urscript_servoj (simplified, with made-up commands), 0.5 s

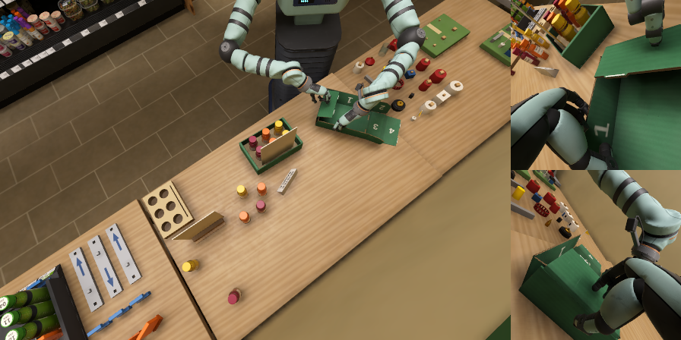R joints 61 41 -56 102 81 -47 7, 494 25 82, 11 29 -95, 32 89 31, 26, tips 13 12 104, 13 64 105, 5 37 62. L joints 70 38 -53 70 100 -80 3, 599 117 50, -10 18 -98, -49 85 20, 28, tips 13 -11 90, 13 -67 91, 5 -36 62. Torso joints 220. Base. Camera 1104 -210 956, -32 -6 -95, 0 100 -6
right: servoj([1.0564, 0.7079, -0.9803, 1.7855, 1.4121, -0.8160, 0.1209])
right: rq_move(174)
right: set_thumb([0.013, 0.012, 0.104])
right: set_index([0.013, 0.064, 0.105])
right: set_middle([0.005, 0.037, 0.062])
left: servoj([1.2245, 0.6628, -0.9294, 1.2287, 1.7419, -1.3973, 0.0460])
left: rq_move(167)
left: set_thumb([0.013, -0.011, 0.090])
left: set_index([0.013, -0.067, 0.091])
left: set_middle([0.005, -0.036, 0.062])
set_torso([0.220])
set_base([0.000, 0.000, 0.0000])

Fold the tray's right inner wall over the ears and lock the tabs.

right: servoj([1.0613, 0.7104, -0.9816, 1.7862, 1.4175, -0.8225, 0.1254])
right: rq_move(172)
right: set_index([0.013, 0.065, 0.105])
right: set_middle([0.005, 0.036, 0.062])
left: servoj([1.2233, 0.6625, -0.9295, 1.2285, 1.7409, -1.3962, 0.0451])
left: rq_move(165)
left: set_index([0.013, -0.068, 0.092])
